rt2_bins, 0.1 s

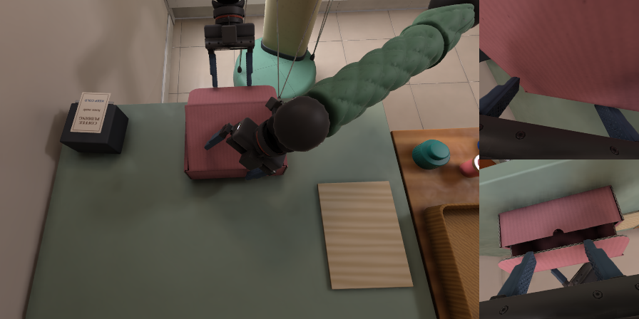R 713 61 119, 74 35 -58, -43 90 0, 70. L 889 135 92, 25 -53 -81, 11 85 -52, 110. Base. Camera 1041 234 624, -29 -15 -95, -40 92 -2

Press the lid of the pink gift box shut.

0 131 130 126 127 130 128 92 128 128 128 128 128 128 0 128 128 128
